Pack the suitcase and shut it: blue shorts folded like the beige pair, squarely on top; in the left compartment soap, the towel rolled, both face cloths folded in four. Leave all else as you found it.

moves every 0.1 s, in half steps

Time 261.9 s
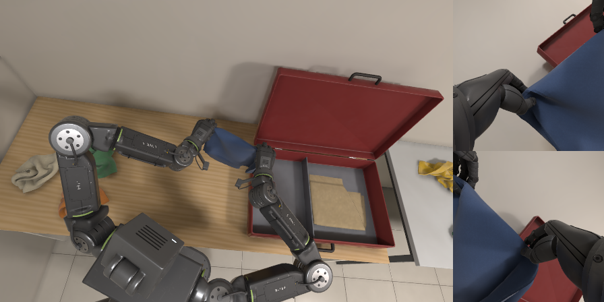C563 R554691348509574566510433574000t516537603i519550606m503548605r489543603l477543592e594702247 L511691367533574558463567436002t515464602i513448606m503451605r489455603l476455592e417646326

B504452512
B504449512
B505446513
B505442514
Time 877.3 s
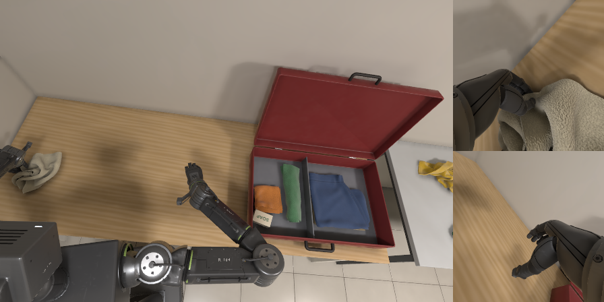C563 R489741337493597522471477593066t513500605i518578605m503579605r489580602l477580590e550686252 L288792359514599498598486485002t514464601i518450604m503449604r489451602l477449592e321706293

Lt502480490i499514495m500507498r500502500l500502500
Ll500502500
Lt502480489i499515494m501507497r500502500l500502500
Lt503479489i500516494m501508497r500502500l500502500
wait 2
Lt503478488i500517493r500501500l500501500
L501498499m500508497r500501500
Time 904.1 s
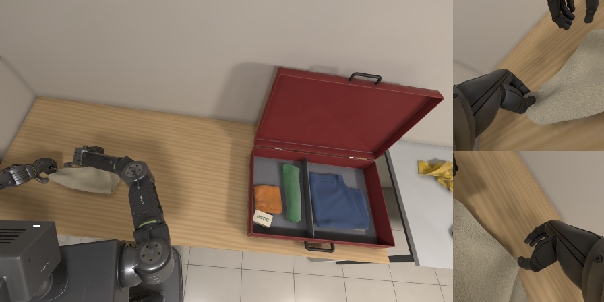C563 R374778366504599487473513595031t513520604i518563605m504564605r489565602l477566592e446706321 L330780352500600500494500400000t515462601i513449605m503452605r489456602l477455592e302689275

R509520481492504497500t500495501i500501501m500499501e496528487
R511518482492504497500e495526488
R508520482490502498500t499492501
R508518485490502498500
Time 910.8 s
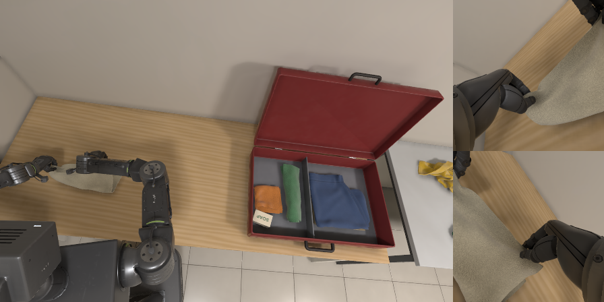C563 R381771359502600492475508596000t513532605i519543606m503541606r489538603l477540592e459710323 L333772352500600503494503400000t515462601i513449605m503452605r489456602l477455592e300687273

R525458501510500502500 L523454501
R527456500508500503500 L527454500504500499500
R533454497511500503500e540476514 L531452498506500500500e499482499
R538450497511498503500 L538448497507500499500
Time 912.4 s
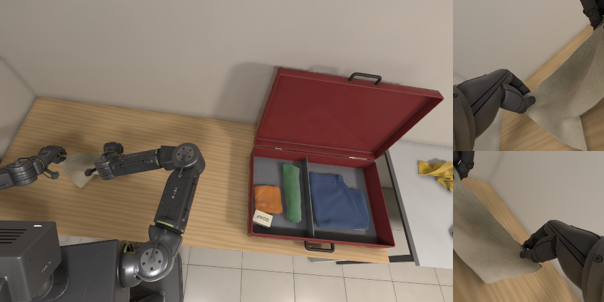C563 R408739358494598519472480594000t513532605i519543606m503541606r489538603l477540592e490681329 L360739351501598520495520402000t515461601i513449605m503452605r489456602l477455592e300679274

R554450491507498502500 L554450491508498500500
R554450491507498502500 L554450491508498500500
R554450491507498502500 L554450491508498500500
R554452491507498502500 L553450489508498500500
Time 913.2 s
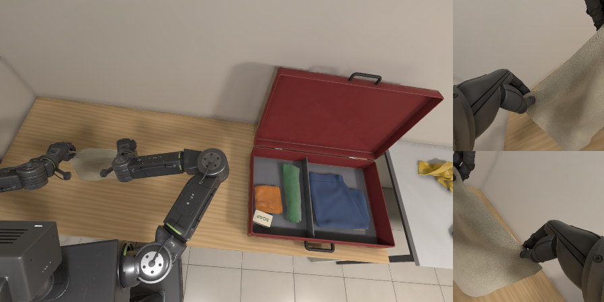C563 R425723356490596528470471591000t513532605i519543606m503541606r489538603l477540592e510672321 L376723349501596529497529404000t515461601i513449605m503452605r489456602l477455592e306673283

R536466492 L536466492504500499500
hold
hold
R501498499
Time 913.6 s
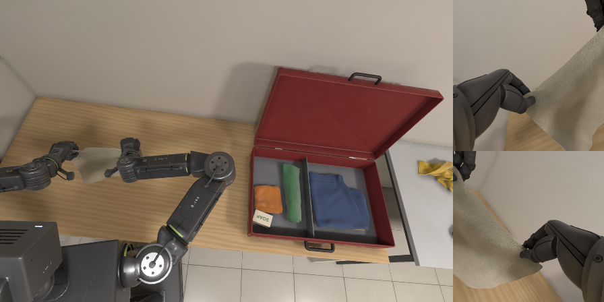C563 R428720355490595529470469590000t513532605i519543606m503541606r489538603l477540592e515671318 L380720348501595530497530405000t515461601i513449605m503452605r489456602l477455592e308671285

hold
hold
hold
hold
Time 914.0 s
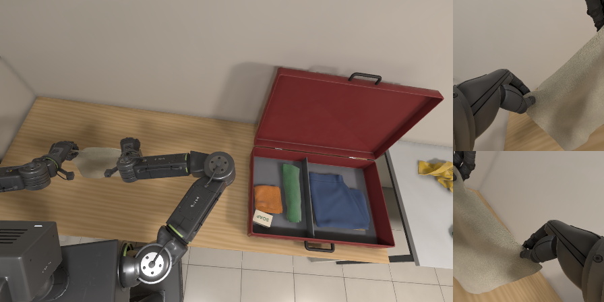C563 R428720355490595529470469590000t513532605i519543606m503541606r489538603l477540592e515671318 L380720348501595530497530405000t515461601i513449605m503452605r489456602l477455592e308671285

B500499499
B499492496
B497480489
L509498498501500501500 B494466481
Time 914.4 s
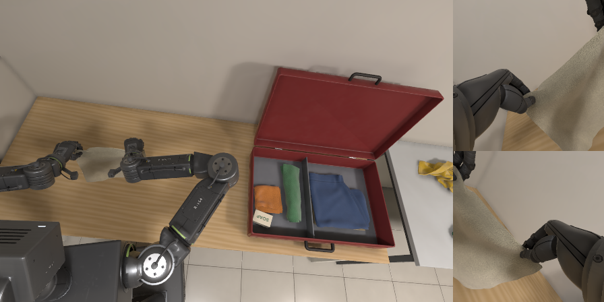C563 R434720355492595529472470591000t513532605i519543606m503541606r489538603l477540592e520671316 L386720349503595530495530405000t515461601i513449605m503452605r489456602l477455592e313671287

B491455474
B490446470
B489441467
B488439466
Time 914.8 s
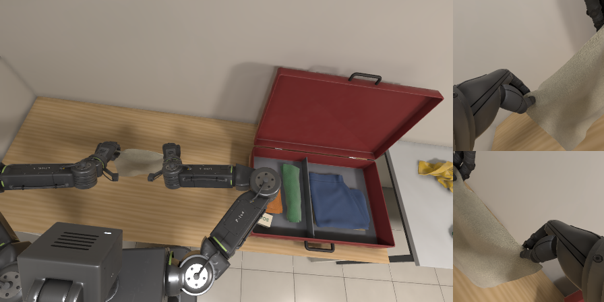C563 R472720352493595530480469593000t513532605i519543606m503541606r489538603l477540592e549671306 L423720351504595531486531406000t515461601i513449605m503452605r489456602l477455592e340671295

B488442467
B490448470
B492456474
B494467481
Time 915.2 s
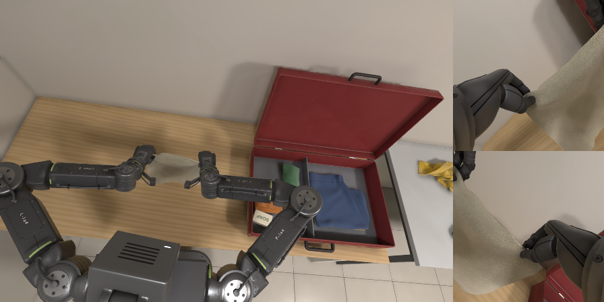C563 R503720346496595530488469594000t513532605i519543606m503541606r489538603l477540592e577671294 L454720349506595530478531407000t515461601i513449605m503452605r489456602l477455592e369671301

B497480489
L489500500
hold
hold
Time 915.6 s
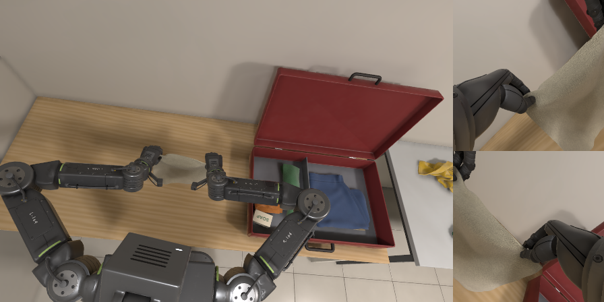C563 R506720346497595530489470595000t513532605i519543606m503541606r489538603l477540592e583671291 L457720349507595530478531408000t515461601i513449605m503452605r489456602l477455592e375671301

hold
hold
hold
hold
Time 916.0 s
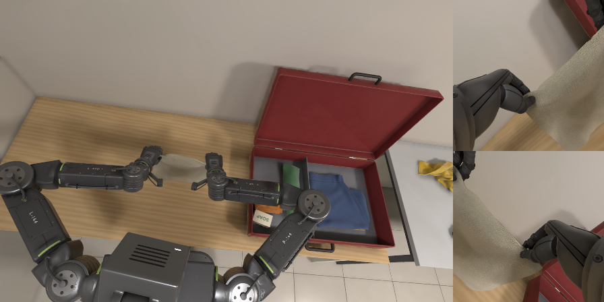C563 R507720345496595530489469595000t513532605i519543606m503541606r489538603l477540592e584671291 L458720348507595530477531408000t515461601i513449605m503452605r489456602l477455592e375671302

hold
hold
hold
hold
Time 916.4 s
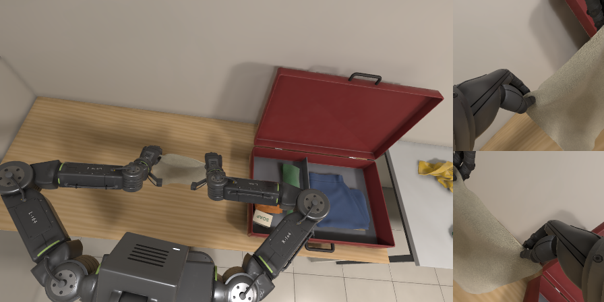C563 R507720345497595530489469595000t513532605i519543606m503541606r489538603l477540592e584671291 L458720349507595530478531408000t515461601i513449605m503452605r489456602l477455592e375671302

hold
hold
hold
hold
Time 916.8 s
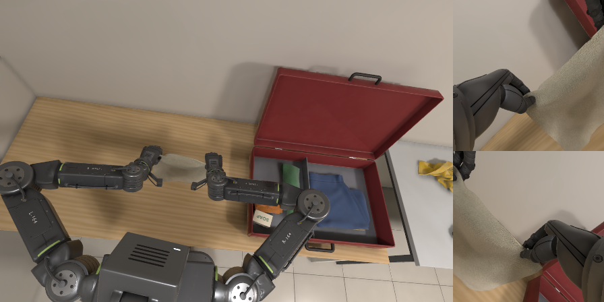C563 R507720345496595530489469595000t513532605i519543606m503541606r489538603l477540592e584671291 L458720349507595530477531408000t515461601i513449605m503452605r489456602l477455592e375671302

hold
hold
hold
hold
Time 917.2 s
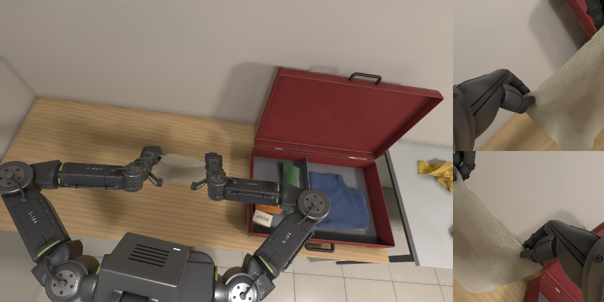C563 R507720345496595530489469595000t513532605i519543606m503541606r489538603l477540592e584671291 L458720349507595530477531408000t515461601i513449605m503452605r489456602l477455592e375671302

hold
hold
hold
hold
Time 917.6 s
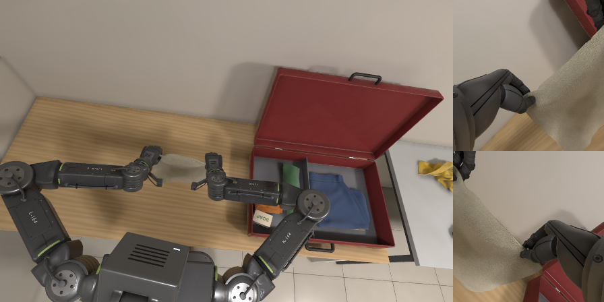C563 R507720345496595530489469595000t513532605i519543606m503541606r489538603l477540592e584671291 L458720349507595530477531408000t515461601i513449605m503452605r489456602l477455592e375671302

hold
hold
hold
hold
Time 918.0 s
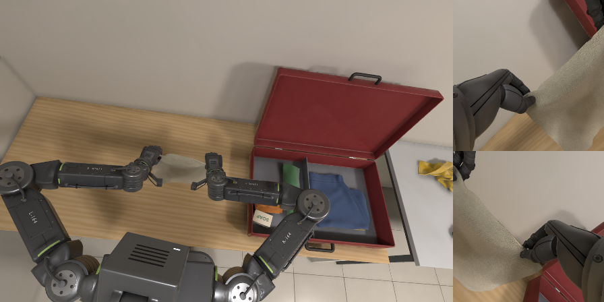C563 R507720345496595530489469595000t513532605i519543606m503541606r489538603l477540592e584671291 L458720349507595530477531408000t515461601i513449605m503452605r489456602l477455592e375671302

hold
hold
hold
hold
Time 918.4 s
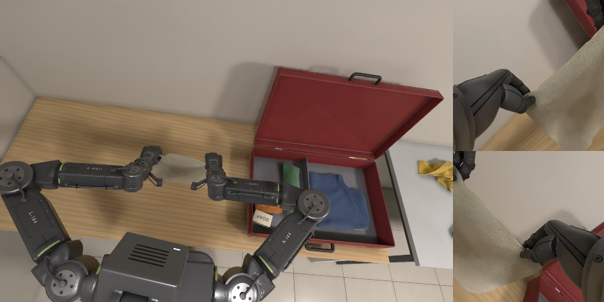C563 R507720345496595530489469595000t513532605i519543606m503541606r489538603l477540592e584671291 L458720349507595530477531408000t515461601i513449605m503452605r489456602l477455592e375671302

hold
hold
hold
hold
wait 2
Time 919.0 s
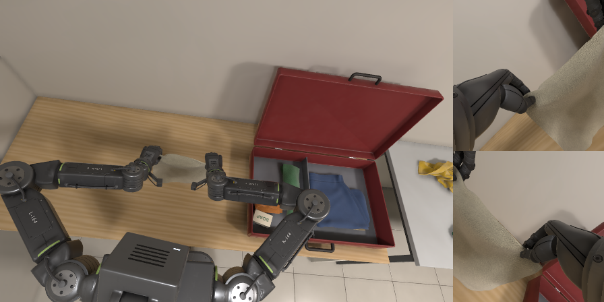C563 R507720345496595530489469595000t513532605i519543606m503541606r489538603l477540592e584671291 L458720349507595530477531408000t515461601i513449605m503452605r489456602l477455592e375671302

R501502486497500500500 L498506486496500501500
R498504474493500498500 L498516474493500501500
R499506466490500498500 L497522465489500502500
R497506462487500498500 L496524460489500502500
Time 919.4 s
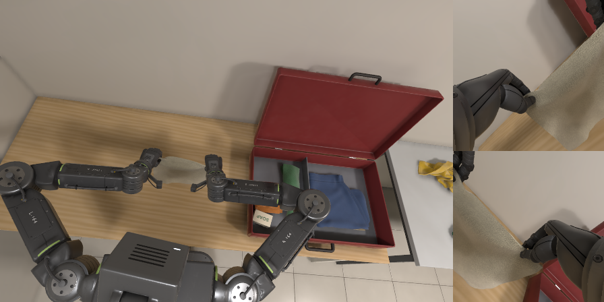C563 R507720343497596528489472595000t513532605i519543606m503541606r489538603l477540592e584671291 L458722346507596527477528407000t516461601i513449605m503452605r489456602l477455592e375672302

R499506460487500498500e499482499 L494524462489500502500
R499506460487500498500e496470498 L494526462489500502500
R499506460487500498500e493464498 L496524460487500504500
R499506463487500498500e492472500 L496524463487500504500
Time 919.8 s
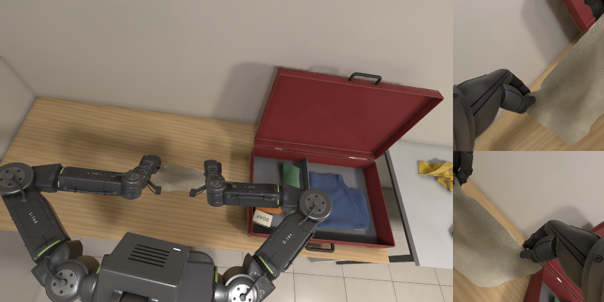C563 R506722336498598521489479597000t513532605i519543606m503541606r489538603l477540592e583667290 L457726340505598521477521405000t516461601i513449605m503452605r489456602l477455592e374673301

R500508465489502500500e494482500 L497522465490500504500
R499508466492500500500 L499520466491500502500t501478488
R500510467493500498500 L499518466493500501500e501496501
R498510469493500498500m502490494 L497518467493500501500e504492502
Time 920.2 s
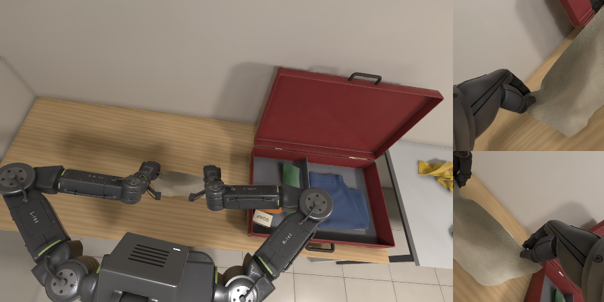C563 R506723331498599516489484598000t513532605i519543606m503541606r489538603l477540592e583665290 L456730334504599515477516404000t516461601i513449605m503452605r489456602l477455592e374674301

R498512469493500498500 L498518469494500503500e504490504
R498512469494500500500 L497518470494500503500e507492505
R500514473494500500500 L500518473494500503500e505496506
R499514479494500500500 L499518479493500501500e507500505
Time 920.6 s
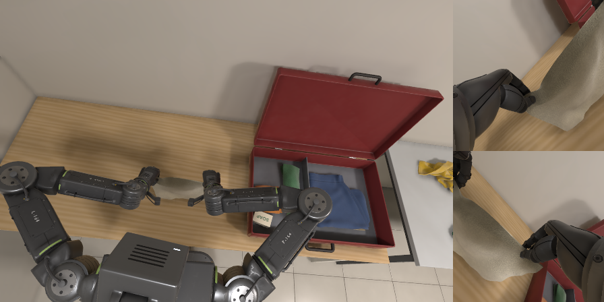C563 R506725326498599513489487599000t513532605i519543606m501541606r489538603l477540592e583665291 L456733329503599512477513404000t516461602i513449605m503452605r489456602l477455592e375673302

R499516490494500500500 L500518489
R499518499496500498500 L499520499496500501500
R500520508 L498522510
R501520516497500500500 L499522517
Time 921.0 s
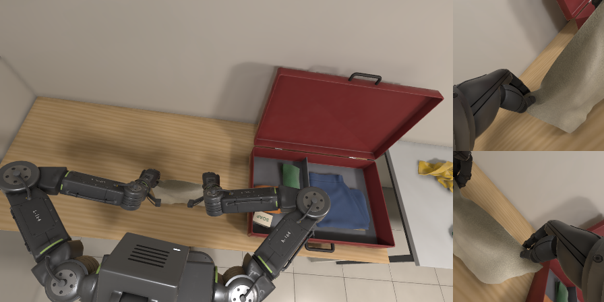C563 R506728326499599510489490599000t513532605i519543606m501541606r489538603l477540592e582667292 L456736329502600509477510403000t516461602i513449605m503452605r489456602l477455592e376674303

R501518521 L501520521499500501500
R503518524 L503518524
R503516527499500499500 L503516527497500500500
R503516530 L503516530
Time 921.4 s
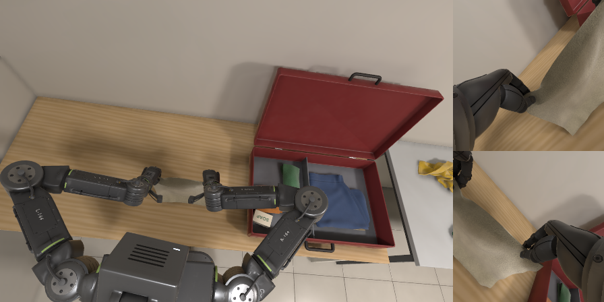C563 R506732330499600509489491599000t513532605i519543606m501541606r489538603l477540592e582669292 L456740333502600508477509403000t516461602i513449605m503452605r489456602l477455592e377675304

R503514533 L502512531
R501512534499500501500 L500512535
R503510535 L501510537500500500500
R501510537e488500508 L501512537
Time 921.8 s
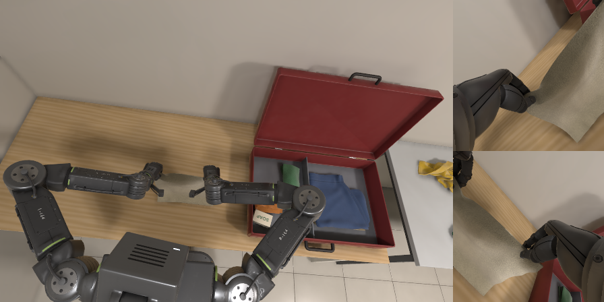C563 R506734335499600508489492599000t513532605i519543606m501541606r489538603l477540592e581670293 L456742339502600508476508403000t516461602i513449605m503452605r489456602l477455592e378677304

R501512537500500500500 L503512535499500501500
R501516537499500499500 L501516537
R503520538 L501520537499500501500
R503526538497500500500 L501524537497500500500
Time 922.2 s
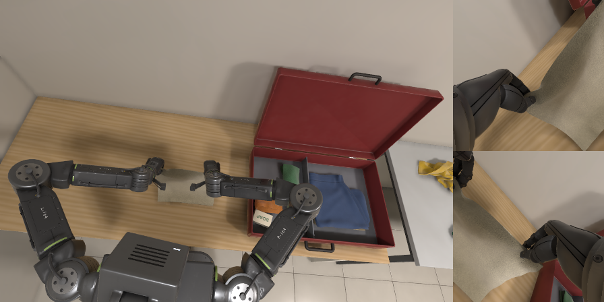C563 R507737342499600507489493599000t513532605i519543606m501541606r489538603l477540592e579670295 L457745345501600506476506403000t516461602i513449605m503452605r489456602l477455592e380678306

R504530540497500500500 L501528537497500500500
R504534540497500500500 L501530537497500500500
R503536541497500500500 L501534537496500501500
R503536541497500500500 L501534537
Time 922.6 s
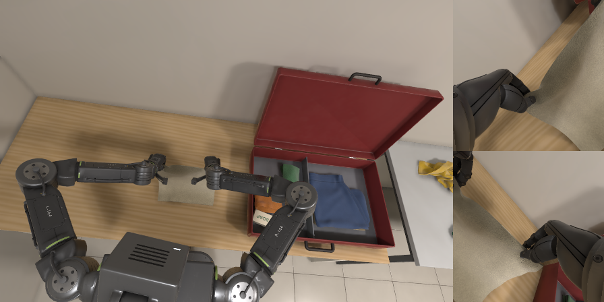C563 R507742349499600505489495599000t513532605i519543606m502541606r489538603l477540592e577673297 L457750351501600504476504403000t516461602i513449605m503452605r489456602l477455592e382680307

R501536540497500500500 L501534537
R501536540497500500500 L501534537499500501500
R504536540497500500500e474514519 L501534537497500500500
R503536541497500500500 L503534535496500501500
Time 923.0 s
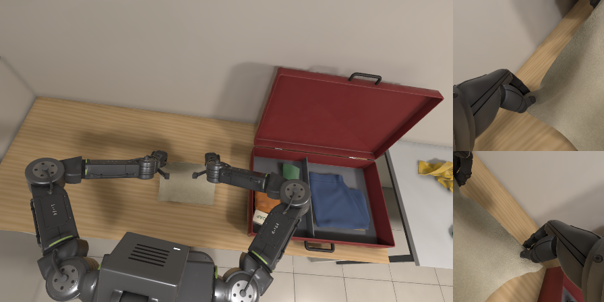C563 R508748355500600502489498599000t513532605i519543606m502541606r489538603l477540592e574676300 L457755357500600502476502403000t516461602i513449605m503452605r489456602l477455592e385683309

R504536540497500500500 L501534534
R501536540497500500500 L501532534497500500500e526510514
R503536538 L501534534
R503536538 L501534534
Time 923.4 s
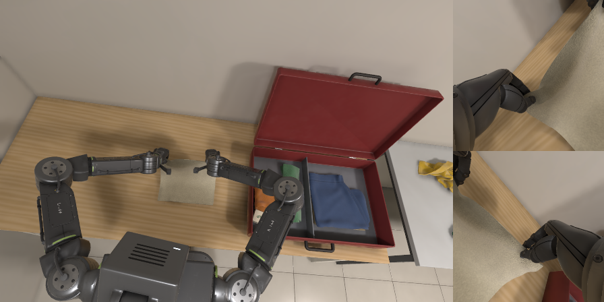C563 R508754362500600500489500599000t513532605i519543606m502541606r489538603l477540592e570679302 L458761363500600500476500403000t516461602i513449605m503452605r489456602l477455592e389685312

R503536535 L501534534
R503534535 L501532534501498501500
R503534535 L502534531
R503534535 L502532531
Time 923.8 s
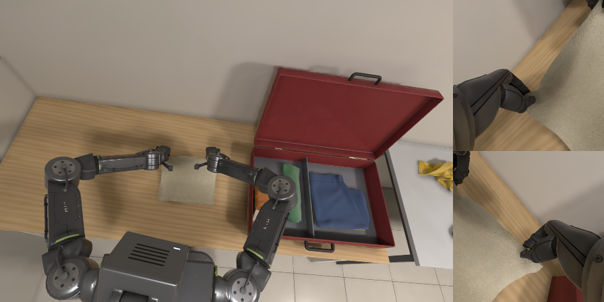C563 R509760369500600500489500599000t513532605i519543606m502541606r489538603l477540592e566683304 L458767369500600500477500403000t516461602i513449605m503452605r489456602l477455592e393688313

R503534535 L502534531
R501534537 L502532531
R500534535 L502532531
R503534535 L502534531
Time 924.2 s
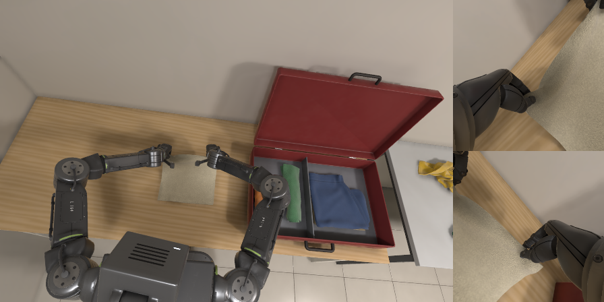C563 R509766375500600500489500599000t513532605i519543606m502541606r489538603l477540592e562687306 L459773375500600500477499403000t516461602i513449605m503452605r489456602l477455592e398692314

R501534534 L502534531
R503534535 L500534533
R503534535 L502532531e541520509
R501532534 L502530531
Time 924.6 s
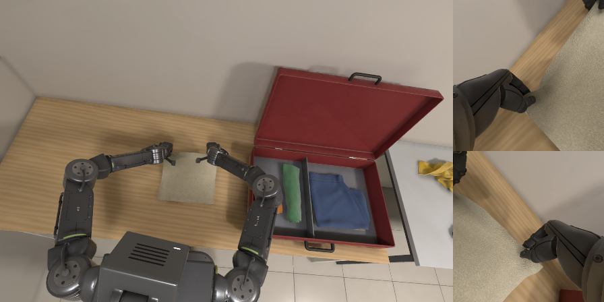C563 R509772381500600500489500599000t513532605i519543606m502541606r489538603l477540592e557692308 L459778380500600500477499403000t516461602i513449605m503452605r489456602l477455592e403696315

R502522523e466520510 L501522521
Re477510508
R501502501
L500498497
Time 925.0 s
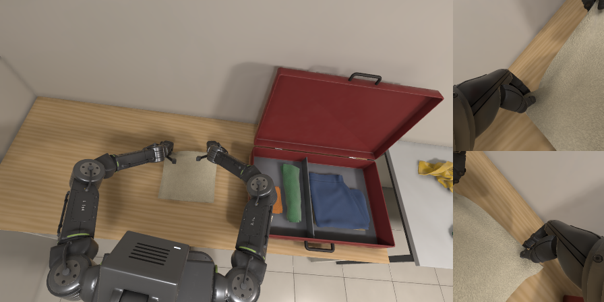C563 R509775384500600500489500599000t513532605i519543606m502541606r489538603l477540592e553694309 L459782383500600500477500403000t516461602i513449605m503452605r489456602l477455592e406698316

hold
hold
R500490489 L499490487503500500500
R498480477503500500500 L500482476504500499500
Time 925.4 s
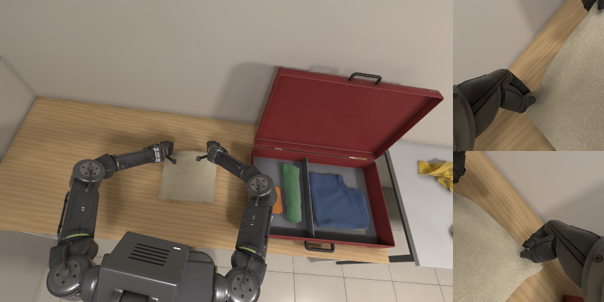C563 R510775384500600500489500599000t513532605i519543606m502541606r489538603l477540592e553694309 L459781383500600500477500403000t516461602i513449605m503452605r489456602l477455592e406698316

R498472469506500500500 L499476466506500497500
R497470465506500500500 L497474462506500497500
R499472463506500500500 L497476462504500499500
R500474465506500500500 L497478465504500499500
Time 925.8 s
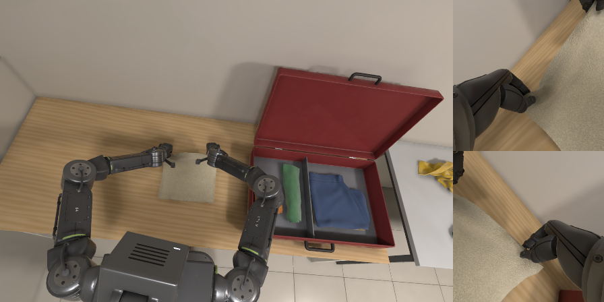C563 R509771379500600504489496599000t513532605i519543606m502541606r489538603l477540592e559691307 L459777378501600504477504403000t516461602i513449605m503452605r489456602l477455592e400696314

R499478463507500502500 L499482466506500500500
R499480463507500502500 L497486467507500499500
R499484460507500502500e522494491 L499488466507502499500
R497488459506500500500 L497490467506500497500
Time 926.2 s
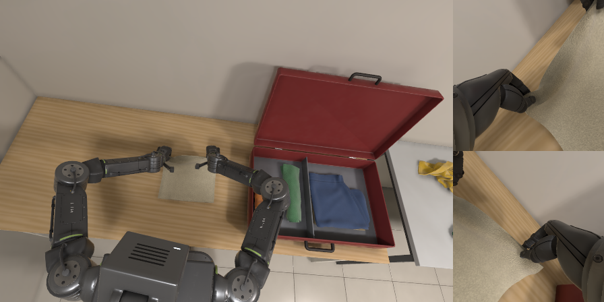C563 R509768374499600508489492599000t513532605i519543606m502541606r489538603l477540592e564690305 L458775373501600507477507403000t516461602i513449605m503452605r489456602l477455592e395696313

R499490457506500500500 L497492467506500497500
R497490459506500500500 L498492469507500499500
R497490459507500502500 L498492469507500499500
R497490459507500502500 L498492469507500499500
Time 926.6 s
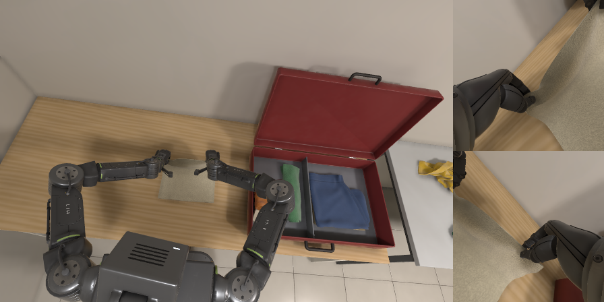C563 R508766368499599511489489599000t513532605i519543606m502541606r489538603l477540592e568690303 L458774368502599511477511403000t516461602i513449605m503452605r489456602l477455592e392697311

R499490457507500502500 L498492469506500497500e485504492
R499490457507500502500 L498492469506500497500e485502492
R499492457506500500500 L498494469507500499500e485502492
R497494459507500502500 L498494469507500499500
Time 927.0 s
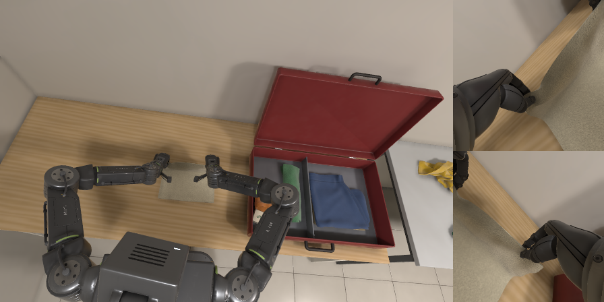C563 R508765361498599515489485598000t513532605i519543606m502541606r489538603l477540592e572691300 L458773364503599515477515404000t516461602i513449605m503452605r489456602l477455592e388697309

R499500457508500500500e516508488 L497498467509500498500
R498504456508500500500e512512489 L497502467509500498500
R498508456508500500500e513514488 L497506467509500498500
R498512456510500502500e510520488 L499508466510500499500
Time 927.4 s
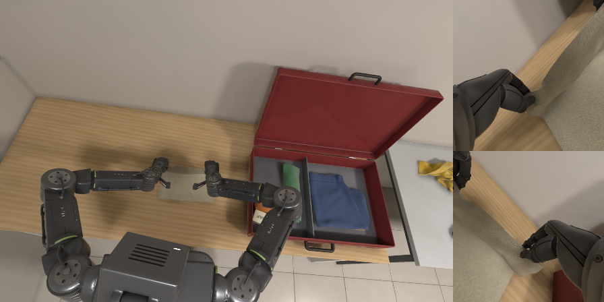C563 R508765355498598520489480597000t513532605i519543606m502541606r489538603l477540592e575693298 L457773359504598519477520405000t516461602i513449605m503452605r489456602l477455592e386699307

R499516455510500502500 L499508466510500499500
R498516453510500502500 L499510466510500499500
R498516453510500502500 L499510466510500496500
R498516456510500502500 L499510466510500496500
